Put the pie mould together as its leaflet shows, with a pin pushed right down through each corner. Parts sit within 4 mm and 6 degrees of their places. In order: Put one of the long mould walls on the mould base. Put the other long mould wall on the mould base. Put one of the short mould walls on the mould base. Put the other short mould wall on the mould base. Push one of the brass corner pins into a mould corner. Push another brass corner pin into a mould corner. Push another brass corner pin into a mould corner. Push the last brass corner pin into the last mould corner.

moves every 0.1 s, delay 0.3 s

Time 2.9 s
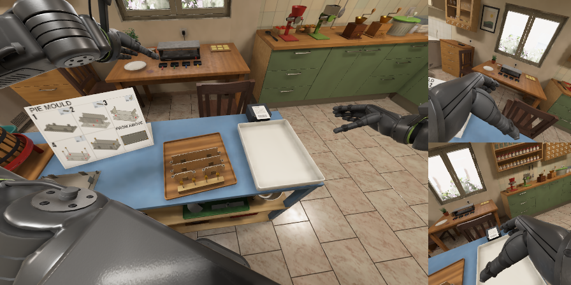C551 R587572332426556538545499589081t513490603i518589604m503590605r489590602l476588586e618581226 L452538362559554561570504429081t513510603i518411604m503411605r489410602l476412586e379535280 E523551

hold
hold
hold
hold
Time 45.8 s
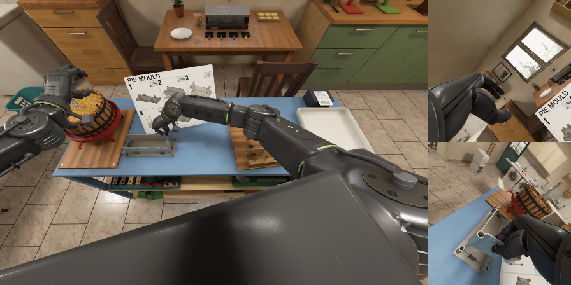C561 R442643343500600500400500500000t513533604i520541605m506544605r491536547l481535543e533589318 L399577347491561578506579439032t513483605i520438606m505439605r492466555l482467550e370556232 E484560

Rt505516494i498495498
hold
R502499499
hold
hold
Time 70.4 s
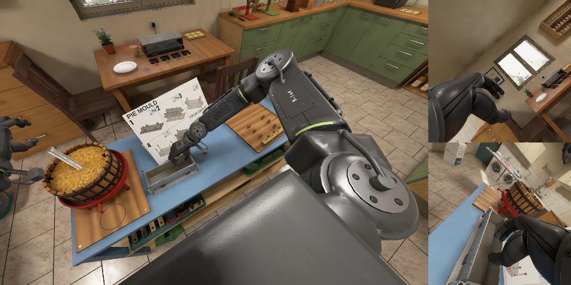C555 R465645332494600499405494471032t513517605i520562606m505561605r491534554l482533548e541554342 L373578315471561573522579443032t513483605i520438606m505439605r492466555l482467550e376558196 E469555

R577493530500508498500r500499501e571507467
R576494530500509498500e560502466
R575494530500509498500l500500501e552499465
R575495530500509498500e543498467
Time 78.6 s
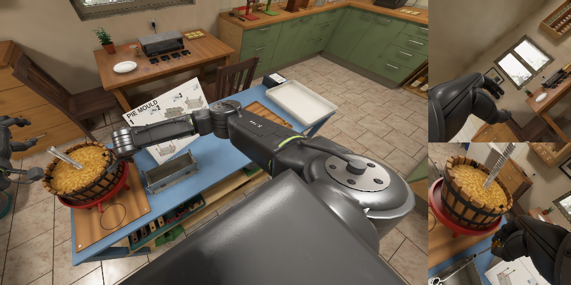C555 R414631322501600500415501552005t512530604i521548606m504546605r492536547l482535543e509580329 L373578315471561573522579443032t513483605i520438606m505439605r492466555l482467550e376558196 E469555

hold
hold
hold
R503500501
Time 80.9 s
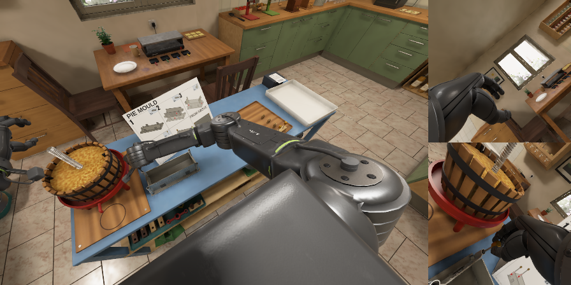C555 R415647323496600503415495552005t513529604i520548606m504546605r492536547l482535543e510589325 L373578315471561573522579443032t513483605i520438606m505439605r492466555l482467550e376558196 E469555

R501511499
R501507499i497487495m500496498
R501504500
hold
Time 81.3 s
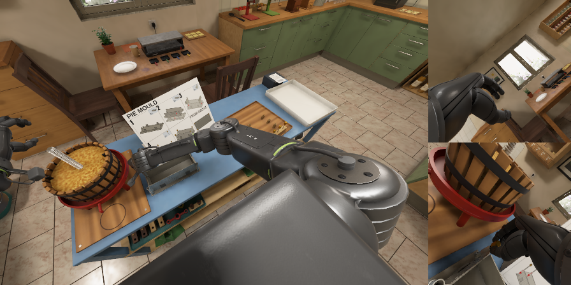C555 R415656323496600503415495552005t514529605i520548606m505546605r492536547l482535543e509592322 L373578315471561573522579443032t513483605i520438606m505439605r492466555l482467550e376558196 E469555

hold
hold
R502503500t500511496i498491496m500497498
R502504500t500504499i499497499m500499500
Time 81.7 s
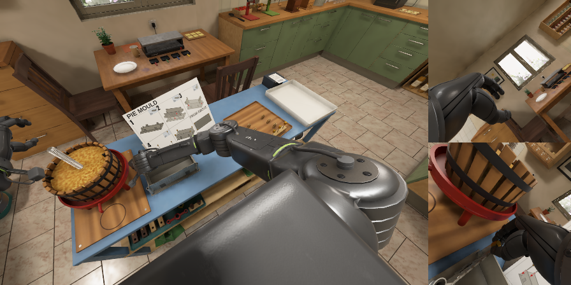C555 R415658323496600503415494552005t514529605i520548606m505547605r492536547l482535543e509593321 L373578315471561573522579443032t513483605i520438606m505439605r492466555l482467550e376558196 E469555

Rt500499500i500501500m500501500
R502501500t500498500i500501500m500501500
R504489501500501500500t500497500i500501500m500502500
R507475502500503500500t500496501i499502500m500502500
R518464506500507500500t500494500i500506499m500507500r500499501l500500501e516486518
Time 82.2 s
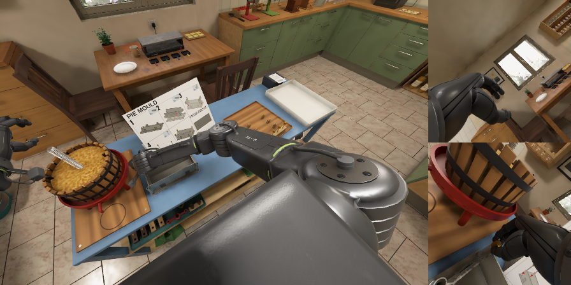C555 R415658323495600503415494552007t513529604i520550606m505548605r492536547l482535543e508593321 L373578315471561573522579443032t513483605i520438606m505439605r492466555l482467550e376558197 E469555

R533464511499511500500t500490500i500510499m500511500l501498502e526486522
R551470519499515499500i500510499m500511500r500500504l500498504e540489523
R565479525499518499500t499494500i500506500r500499504l500499503e552493521
R573485530499519499500r500499506l500500502e560494518
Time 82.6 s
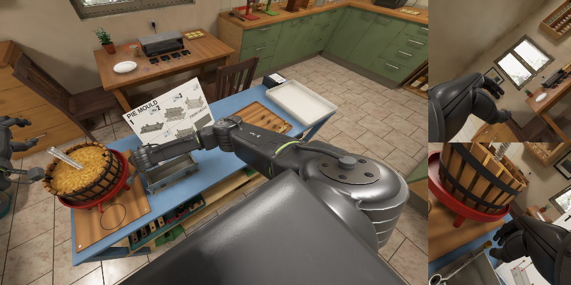C555 R419649324496600504418494557016t513524605i520554606m505552605r492535547l482535543e512591324 L373578315471561573522579443032t513483605i520438606m505439605r492466555l482467550e376558196 E469555

R577490531499518499500l500501503e565492514
R579492531499516499500r500500504e567489509
R580493531500515499500r500500502e568487504
R580494531500515499500l501499502e568484500
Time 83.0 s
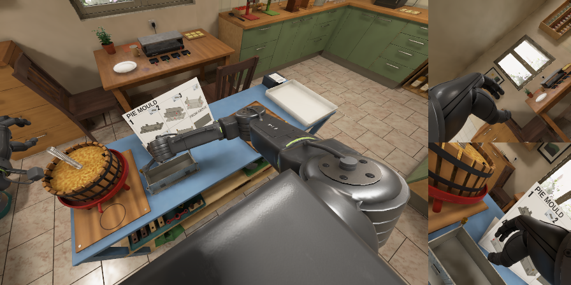C555 R440642333496600503431495573032t513517605i520562605m505561605r492534552l482533547e529588332 L373578315471561573522579443032t513483605i520438606m505439605r492466555l482467550e376558196 E469555

R580495531499515498500e567481495
R580496531499514498500e565478490
R580496531499514499500e563476485
R579496531499514499500e560473482
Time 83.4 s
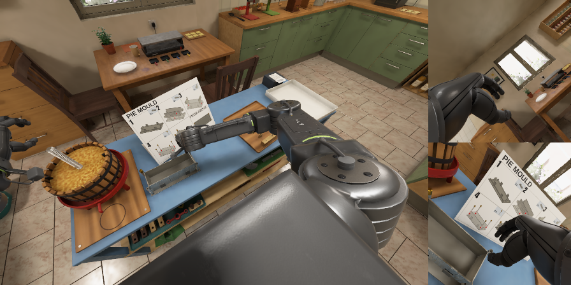C555 R467639344497600504446495584032t513516605i520562605m505561605r492534555l482533550e553583334 L373578315471561573522579443032t513483605i520438606m505439605r492466555l482467550e376558196 E469555

R579496531499514499500e555471479
R579497531499514499500
R578497530500514499500
R578497530500513500500
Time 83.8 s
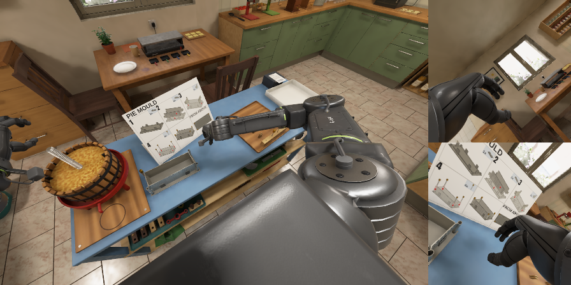C555 R495638355499600502461497592032t513516605i520562605m505561605r492534555l482533550e576575329 L373578315471561573522579443032t513483605i520438606m505439605r492466555l482467550e375558196 E469555

R578497531500513500500
R579498531500514500500
R578498531500514499500
R578499530500514499500
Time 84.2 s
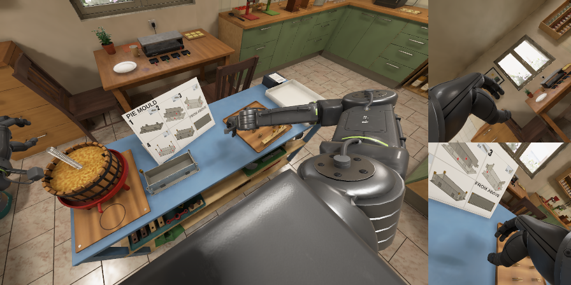C555 R523638366499600502476498597032t513516605i520562605m505561605r492534555l482533550e593565320 L373578315471561573522579443032t513483605i520438606m505439605r492466555l482467550e375558196 E469555

R578499530500514499500
R578500530500515500500
R578500530500515500500
R577501530500516500500
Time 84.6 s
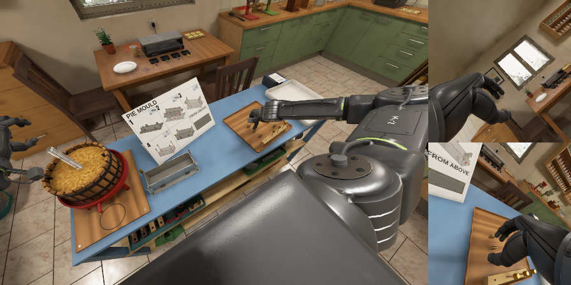C555 R550637378500600501493499600032t513516605i520562605m505561605r492534555l482533550e601557312 L373578315471561573522579443032t513483605i520438606m505439605r492466555l482467550e375558196 E469555

R576503530500517499500
R572506528500518499500
R565510525500519499500
R549516519500516499500
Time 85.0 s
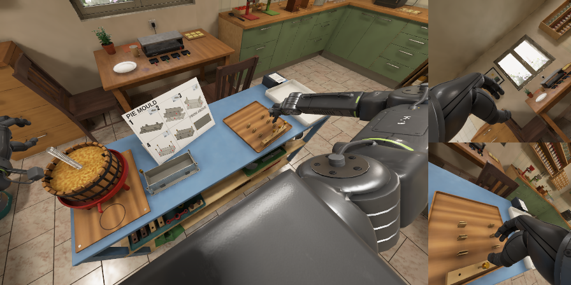C555 R574638387499600501509500600032t513516605i520562605m505561605r492534555l482533550e604553308 L373578315471561573522579443032t513483605i520438606m505439605r492466555l482467550e375558196 E469555

R533520513500513499500
R517520506500508499500
R507516502
R501510499
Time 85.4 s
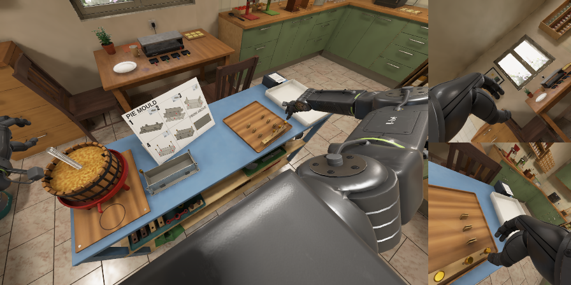C555 R599642397500600500532500595032t513516605i520562605m505561605r492534555l482533550e601557311 L373578315471561573522579443032t513483605i520438606m505439605r492466555l482467550e375558196 E469555

hold
R499500499500500500500
hold
hold
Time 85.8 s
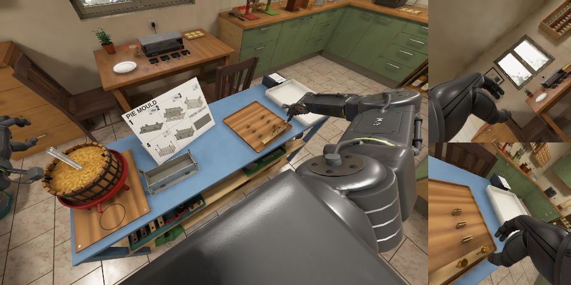C555 R603648398500600500537500593032t513516605i520562605m505561605r492534555l482533550e599562314 L373578315471561573522579443032t513483605i520438606m505439605r492466555l482467550e375558196 E469555

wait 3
R499499498
R498499497
hold
hold
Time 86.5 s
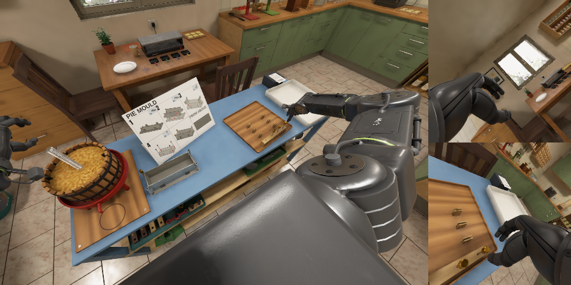C555 R602648399500600499537500593032t513516605i520562605m505561605r492534555l482533550e598562314 L373578315471561573522579443032t513483605i520438606m505439605r492466555l482467550e375558196 E469555

hold
R500504499t500505500i500495500m500496500
R500509499501500500500t500506500i500494500m500495500
R500516499t500506500m500495500e492508508
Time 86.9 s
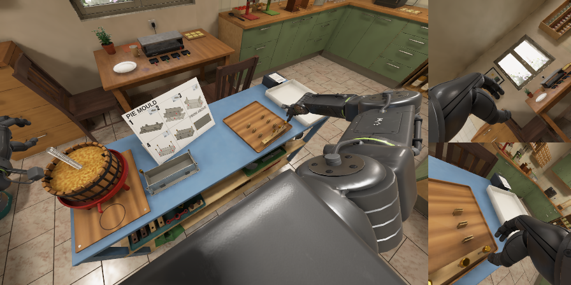C555 R602648398500600499537500593032t513516605i520562605m505561605r492534555l482533550e599562314 L373578315471561573522579443032t513483605i520438606m505439605r492466555l482467550e375558196 E469555

R499521499t500506500i500494500m500495500
R499520499t500505500i500494500m500495500
R500517499t500505500i500494500m500495500
R500510499t500506500i500494500m500494500
